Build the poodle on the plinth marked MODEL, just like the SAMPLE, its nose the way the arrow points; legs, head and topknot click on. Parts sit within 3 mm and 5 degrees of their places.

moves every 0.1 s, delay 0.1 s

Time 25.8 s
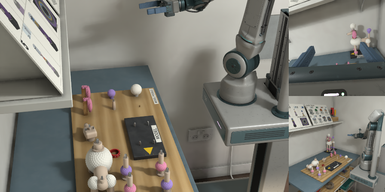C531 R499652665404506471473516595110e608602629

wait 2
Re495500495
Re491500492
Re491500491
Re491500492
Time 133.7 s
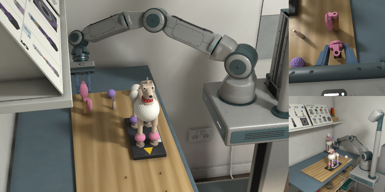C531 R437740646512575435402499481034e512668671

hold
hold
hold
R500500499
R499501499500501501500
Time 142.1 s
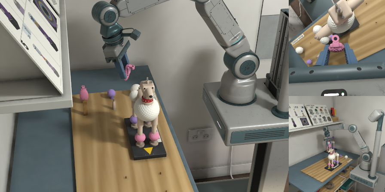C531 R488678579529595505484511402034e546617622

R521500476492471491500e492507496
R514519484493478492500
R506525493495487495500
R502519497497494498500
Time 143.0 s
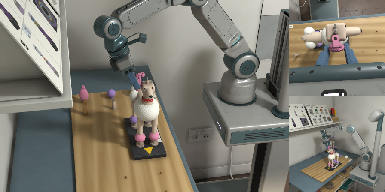C531 R495685572537592507519500402034e542620620

R501513500499498501500
R501512500499498501500
R500507500
hold
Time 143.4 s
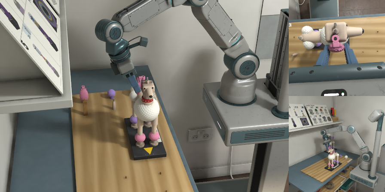C531 R495690572536593507522499402034e542620621

hold
R500500500
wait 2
R500500500499501500500
R501501500
R501504500499501500500
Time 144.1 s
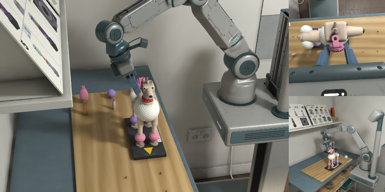C531 R495690572536593506521498402034e542620621

R500506500
hold
hold
hold
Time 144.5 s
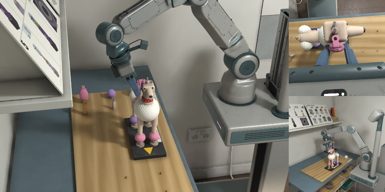C531 R495691572536593505520498402034e542620621

R500503500
R500506500
R500505500
hold
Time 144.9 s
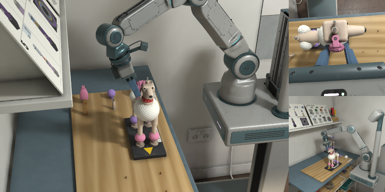C531 R495693572537593505520498402034e542620621

hold
R500501500500500501521
R500500500
R500499500500500500500
R500499500
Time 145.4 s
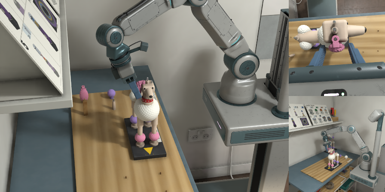C531 R495693571536593505520498402055e542620621

hold
hold
hold
hold
R497487500
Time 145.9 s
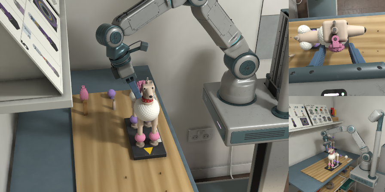C531 R495692571536593505520498402055e542620621

R494472501500498501500
R488461505499493502500
R482460511498488502500
R474474522498485503500
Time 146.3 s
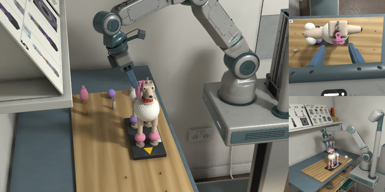C531 R491678573534594507529497404055e541621621

R470494532499483503500
R472510535499482503500
R475518533499482503500
R478522530499482503500
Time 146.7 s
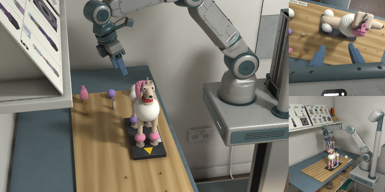C531 R479680587527595513552497415055e538622625

R479522528499482503500
R480521527500482502500
R481520527500482502500
R481520526500482502500
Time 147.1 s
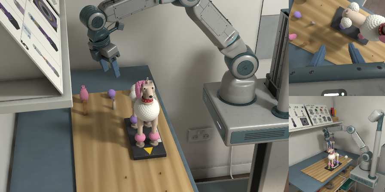C531 R470689598520596518573498432055e535624629

R481520526501482502500
R481520526501483502500e492506512
R481519526501483501500e492506513
R481519526501482501500e492506511
